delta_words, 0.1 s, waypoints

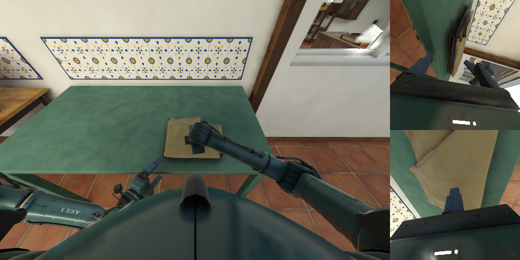R -4 489 365, -10 86 50, 13 51 -85, 0. L -152 526 247, 46 23 86, 12 -97 20, 99. Base. Head 0 48. Camera 1382, 0 74 67, 100 0 0

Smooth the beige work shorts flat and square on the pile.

R down 7 tipaway 0 L right 0 B500501500 E500499
